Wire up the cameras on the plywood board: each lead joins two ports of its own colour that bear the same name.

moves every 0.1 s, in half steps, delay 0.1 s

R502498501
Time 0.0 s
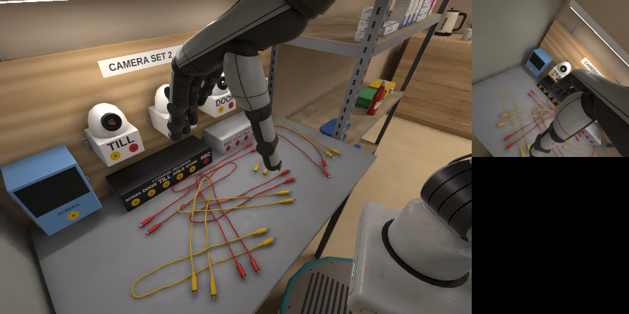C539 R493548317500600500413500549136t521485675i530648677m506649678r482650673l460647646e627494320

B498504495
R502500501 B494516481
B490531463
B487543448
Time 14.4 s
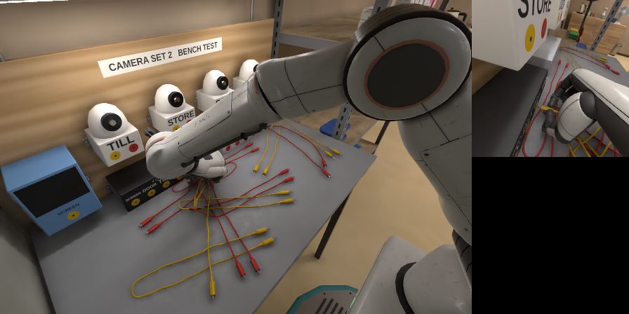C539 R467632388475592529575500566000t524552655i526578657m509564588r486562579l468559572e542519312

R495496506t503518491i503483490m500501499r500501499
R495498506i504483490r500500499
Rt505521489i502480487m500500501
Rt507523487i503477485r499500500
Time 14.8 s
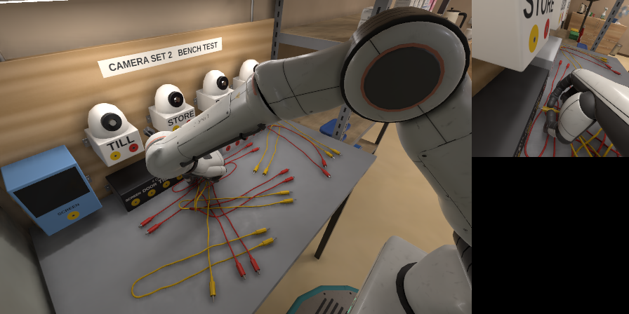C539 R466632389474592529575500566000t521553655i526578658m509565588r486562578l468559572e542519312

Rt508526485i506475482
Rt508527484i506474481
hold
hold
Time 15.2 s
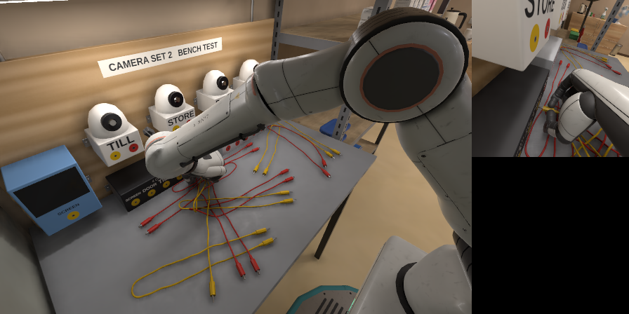C539 R466632389474592529575500566000t521553655i526578658m509564589r485562579l468559572e542519312

hold
hold
hold
hold
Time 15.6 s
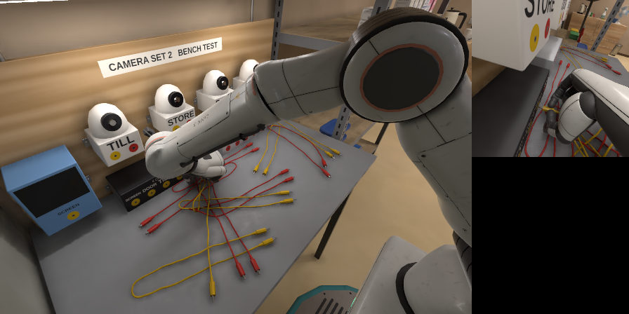C539 R466633389474592529575500566000t521553655i526578658m509564589r485562579l468559572e542519312

R499494502
R499492502
R497494503
hold
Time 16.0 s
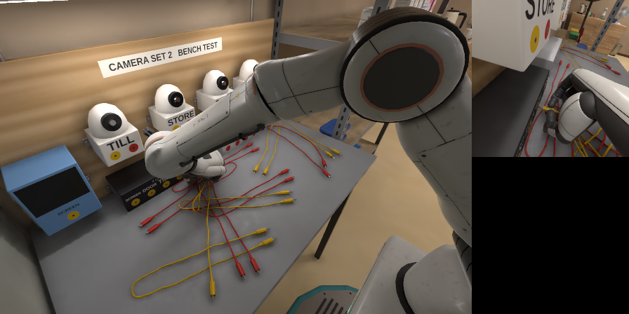C539 R466632389474592529575500566000t521553655i526578658m509564589r485562579l468559572e542519312

R499500504
R501502506
hold
R499498507
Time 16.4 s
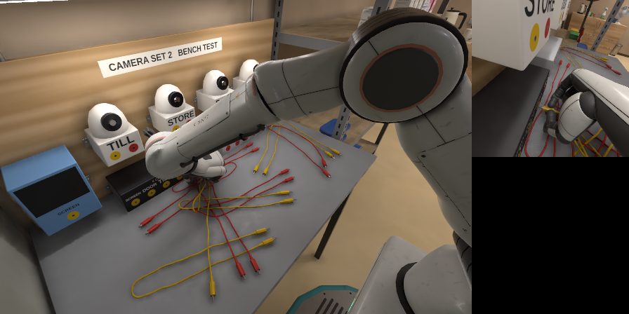C539 R466633389474592529575500566000t521553655i526578658m509564589r485562579l468559572e541519312

R498496506
R496496505
R496496505
hold
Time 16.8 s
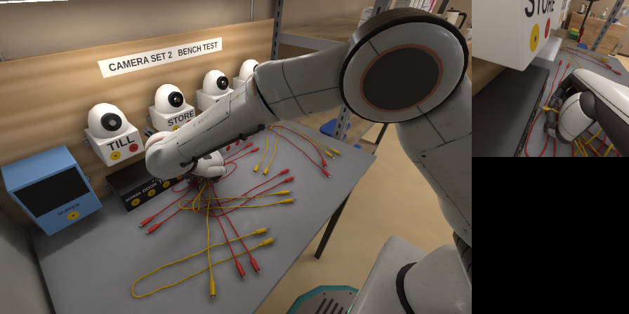C539 R466633389474592529575500566000t521553655i526578658m509564589r485562579l468559572e541520312

hold
R505496497505500504500t509527485
R513498490508500509500
R514498489t508526486i506475483
Rt507522489i505479486m500500498r500501499l500501499
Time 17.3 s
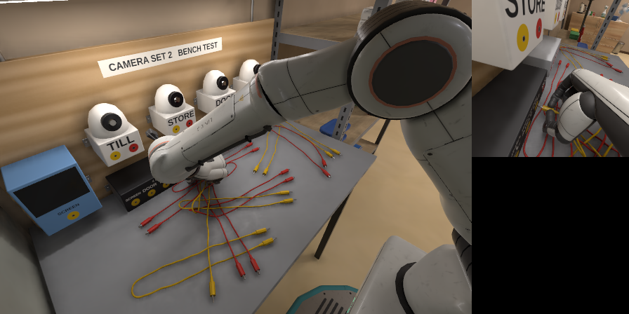C539 R468633388471590532575500566000t523553655i526578658m509564589r485562579l468559572e543518311

Rt506518491i504483489m500501497r500501498l500501498
R502498501500500500500t505513494i503487492l500501499
Rm500500501r499500500l501500500
R503498500r500500501l501499501
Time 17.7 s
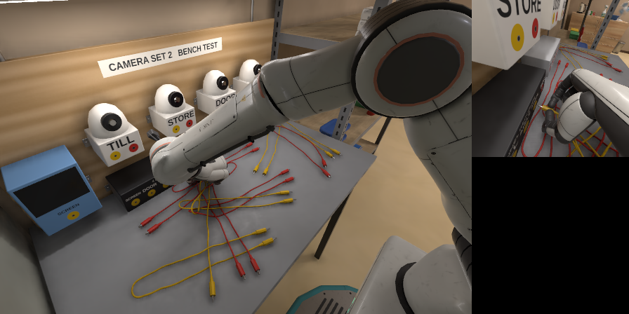C539 R468632388471590533575500566000t524552655i526578657m509565586r485562577l468561570e543517311

hold
R502500504494496495500
R498500509490492490500
R497500510494494492500t503515493i502485491m500499501r500499501l501500501
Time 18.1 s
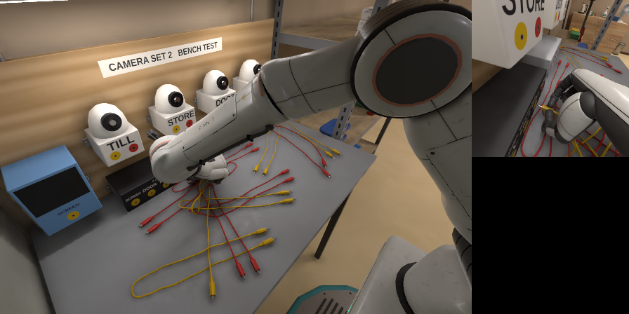C539 R468633388473592530573500568000t525552655i527578657m509565588r486562578l468560571e543517311

R498500506t503514494i502486492
R498498506
R496498507
hold
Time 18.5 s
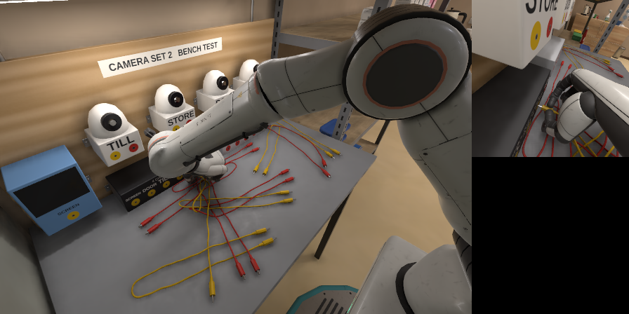C539 R467633389475593527572499569000t525552655i528578658m509564589r486561579l468560572e542519312

R497496503t503516492i501484490
Rt504519490i502481488
Rt504522488i502479486
Rt505524487i504477485
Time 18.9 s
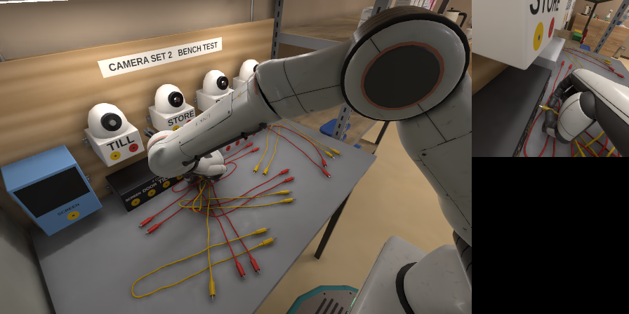C539 R466633390474593527572500569000t524552655i526577657m509564589r486561579l468560572e542519312

Rt506526485i506475483
Rt506528484i506474481
R503494503499498502500i506474482
R502492504
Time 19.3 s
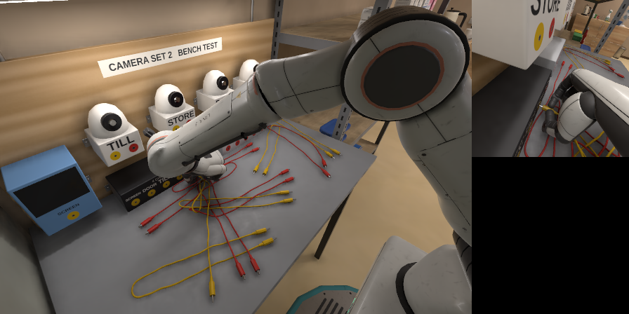C539 R466633390474593527572500570000t524552655i526578657m509564589r486561579l468560572e542519312

R501492506503496503500
R498496509506494505500
R496498507505496507500
R494496508
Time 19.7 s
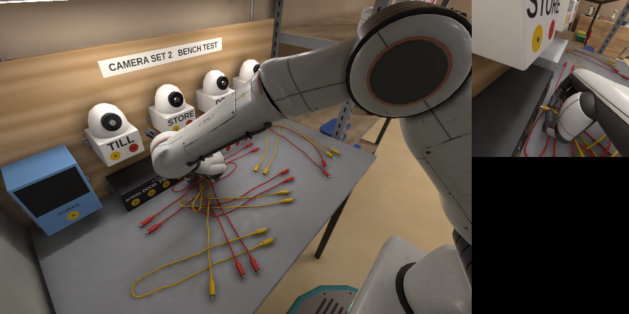C539 R466633391471592528569500572000t524553655i526578658m509564589r486561579l468560572e543518312

R491494508
R490492510498502499500
R488490508495504496500
R488490508494506495500t505527484
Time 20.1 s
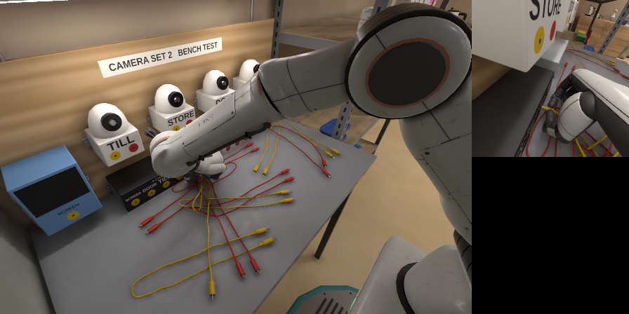C539 R465632391472592528570500571000t523553655i526578658m509564589r486561579l468560572e543519313

R491490505494504495500
R492488504495504496500
R492488504495504496500
R491488505
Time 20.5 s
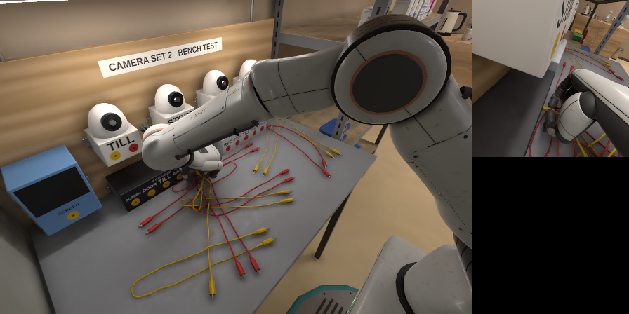C539 R464632391477594524573500569000t523553655i526578658m509564589r486561579l468560572e541521314

R492492506505498504500
R495496506508494509500
R495496506506494508500
hold
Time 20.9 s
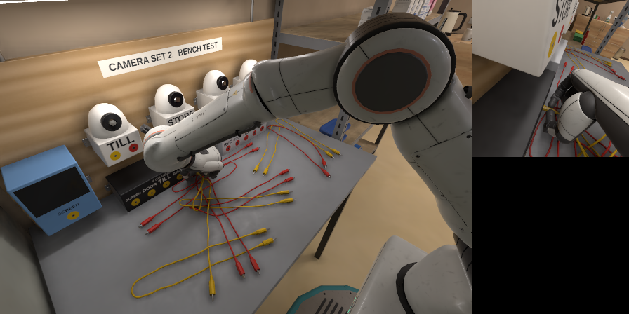C539 R464632392474593526571500570000t522553655i526578658m509564589r486561579l468560572e541521314

hold
R497496503t504520490i504480488
R500498500t501506497i501494497
R501498498t500499500i500501500
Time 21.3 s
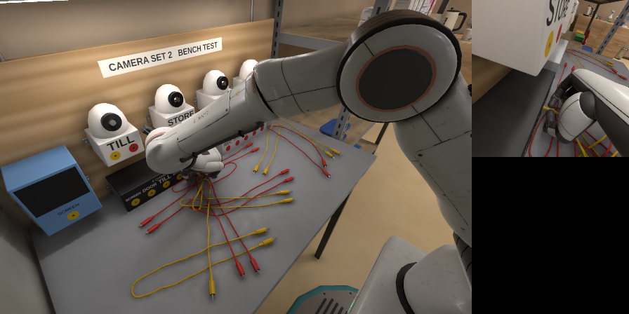C539 R464632392474593527571500570000t522553655i526578658m509564589r486561579l468560572e541520313

R503496500t500498500
R514486496t500498500i500502500
R528474494500502500500t500497500i500502500
R550464502503510503500t500494499i499507499m500499503r500499502l500499502
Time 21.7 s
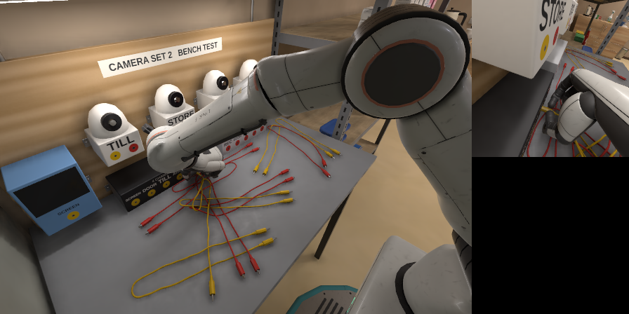C539 R466630391474593527571500570001t522550656i526580658m509564589r486561579l468560572e543519313

R567468516503520505500t501490500i498511499m500499508r500498506l501498505
R577476529503528505500t501487500i498514499m500499508r500495507l502496506
R581482540506532505500t500486501i498514499m499500509r500498508l501499505
R580488545509534505500t500492501m499500508l500500505
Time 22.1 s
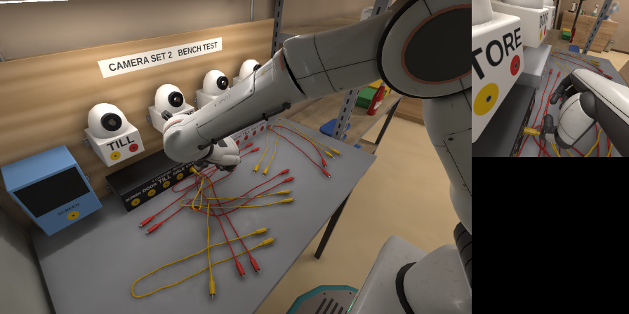C539 R480624396475591534581501558020t523538655i524594657m509562597r486557586l469556578e550512312

R576494546509536505500t500498499m500500506r500501505l500500504
R573496547510536503500r500500503
R573498547510536503500m500500502r500500503l501500502
R574502548510536503500l501500502
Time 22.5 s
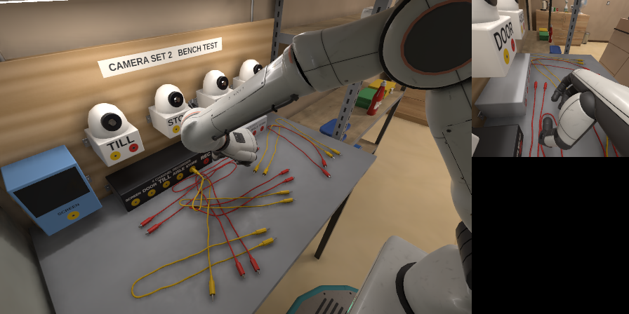C539 R497623406482587546594501535027t523533654i523601656m509562604r486558592l469556582e553512316

R575508551512534502500i500499500
R569526551508532499500l501499501
R560538547505526497500
R536528529503516497500
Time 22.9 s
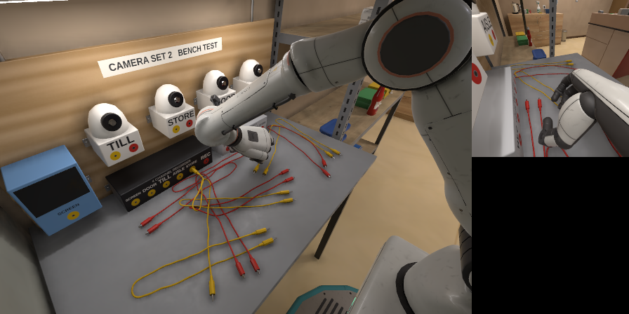C539 R513626418493583555599501511027t523533654i523600656m509562606r486558594l470556584e553515323

R514508509
hold
hold
hold
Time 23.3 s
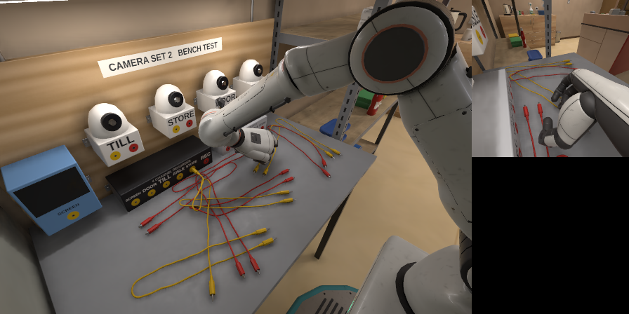C539 R516629420497583556600500507027t523533654i523600656m509562606r486558594l470555584e551518327

hold
R503506518
R506516536
R510522544
R511518540502498501500
